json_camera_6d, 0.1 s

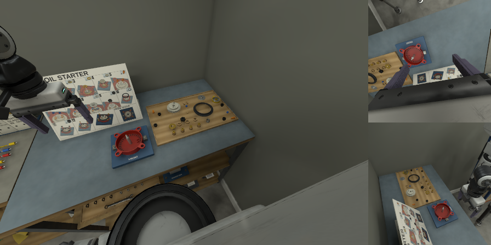R -349 4 388, 0 65 76, -95 25 -21, 110. Base. Camera 571, 0 -65 -76
{"arm": {"position": [-0.349, 0.004, 0.388], "rotation": [0.321, 0.723, -0.612, -0.947, 0.245, -0.208], "gripper": 0.110}, "base": [0.000, 0.000, 0.000]}

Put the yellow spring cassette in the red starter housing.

{"arm": {"position": [-0.349, 0.004, 0.388], "rotation": [0.321, 0.723, -0.612, -0.947, 0.245, -0.208], "gripper": 0.110}, "base": [0.023, -0.025, 0.024]}
